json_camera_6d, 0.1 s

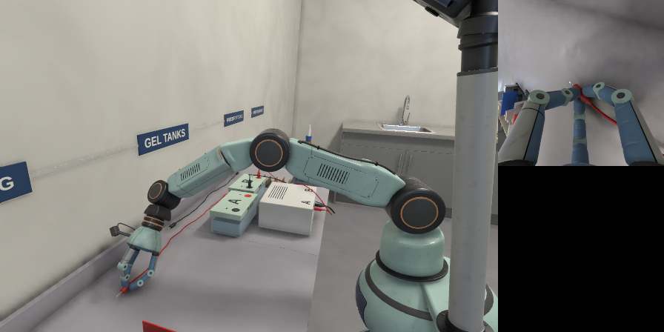R -321 312 735, -28 90 -34, 30 42 85, 8, tips 0 -10 143, 13 4 144, -12 4 144. Base. Camera 542, 3 -96 -29
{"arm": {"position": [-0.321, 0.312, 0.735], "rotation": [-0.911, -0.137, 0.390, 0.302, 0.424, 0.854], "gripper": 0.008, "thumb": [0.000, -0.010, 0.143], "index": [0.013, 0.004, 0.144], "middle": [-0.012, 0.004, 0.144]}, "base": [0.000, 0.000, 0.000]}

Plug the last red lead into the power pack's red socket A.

{"arm": {"position": [-0.320, 0.290, 0.728], "rotation": [-0.911, -0.136, 0.390, 0.303, 0.423, 0.854], "gripper": 0.000, "thumb": [0.000, -0.008, 0.142], "index": [0.000, 0.000, 0.138], "middle": [0.001, 0.000, 0.137]}, "base": [0.000, 0.000, 0.000]}
